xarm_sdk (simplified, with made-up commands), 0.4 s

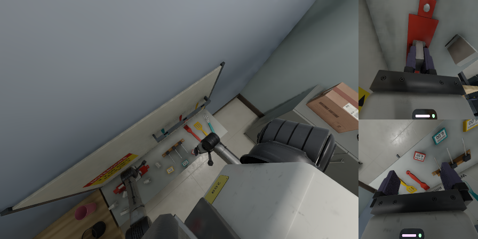R 139 -217 209, -6 22 -97, 57 81 14, 94. L 397 204 45, 0 0 -100, -99 17 0, 14. Base. Camera 197 -42 1036, 24 -27 -93, -75 -66 0
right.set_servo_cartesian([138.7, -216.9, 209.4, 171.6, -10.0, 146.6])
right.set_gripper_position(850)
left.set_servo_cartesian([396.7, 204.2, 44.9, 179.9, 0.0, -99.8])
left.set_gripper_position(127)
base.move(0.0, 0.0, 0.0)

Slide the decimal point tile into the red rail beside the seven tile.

right.set_servo_cartesian([138.8, -216.7, 209.2, 171.6, -10.0, 146.6])
left.set_servo_cartesian([409.3, 270.5, 44.9, 179.9, 0.1, -99.8])
left.set_gripper_position(0)
base.move(0.0, 0.1, 0.0)
